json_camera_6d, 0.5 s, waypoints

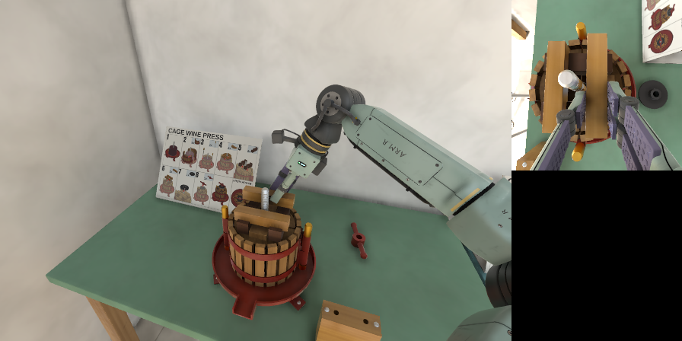R 56 52 591, -42 71 57, 30 -48 82, 25. Base. Camera 616, 0 -86 -51
{"arm": {"position": [0.056, 0.052, 0.591], "rotation": [-0.857, -0.516, 0.013, 0.302, -0.481, 0.823], "gripper": 0.025}, "base": [0.000, 0.000, 0.000]}

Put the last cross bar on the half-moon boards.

{"arm": {"position": [0.057, 0.057, 0.597], "rotation": [-0.843, -0.535, 0.063, 0.300, -0.370, 0.879], "gripper": 0.000}, "base": [0.000, 0.000, 0.000]}
